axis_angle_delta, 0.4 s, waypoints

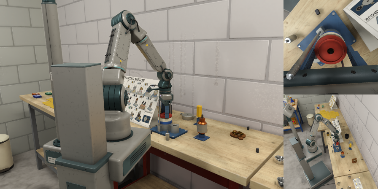R 449 -108 101, 0 0 -100, 86 51 0, 77. Base. Camera -725 -473 500, 89 39 -22, 39 -92 -3

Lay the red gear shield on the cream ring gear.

position: 0.0 0.0 -0.4; gripper: 6.7
base: 0.0 0.0 0.0
